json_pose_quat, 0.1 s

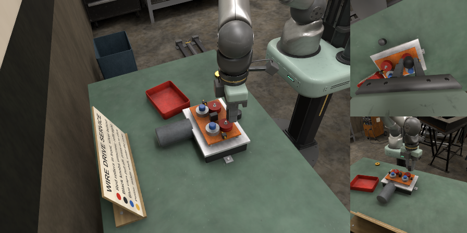R 489 315 129, 0 0 -100, 25 97 0, 26. Camera 727 765 648, -13 -69 -71, -95 30 -12
{"arm": {"position": [0.489, 0.315, 0.129], "rotation": [0.001, -0.128, -0.992, -0.001], "gripper": 0.026}}

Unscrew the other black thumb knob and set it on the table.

{"arm": {"position": [0.479, 0.325, 0.127], "rotation": [0.000, -0.340, -0.941, -0.001], "gripper": 0.000}}
